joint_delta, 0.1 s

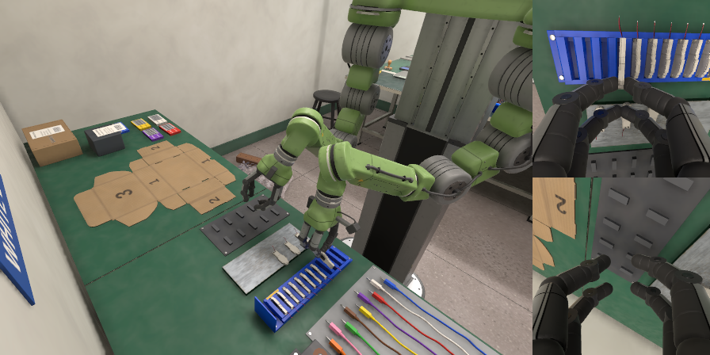R joints -11 -12 35 107 109 135 17, 500 -202 107, 41 -27 -87, -32 85 -41, 22, tips 19 -19 147, 18 19 147, -18 18 147, -18 -18 147. L joints -29 -13 63 63 125 138 -24, 466 1 59, 11 0 -99, 99 0 11, 1, tips 18 8 146, 18 -9 147, -18 -5 146, -18 6 146. Torso joints 661. Base. Camera 897 277 636, -55 -60 -59, -75 66 2

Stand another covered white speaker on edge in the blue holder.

R563551608330431712373501t500500500i500500500m500500499r500500499 L500499502498498503498499t500489495i500517492m500515493r500485493 B500500500
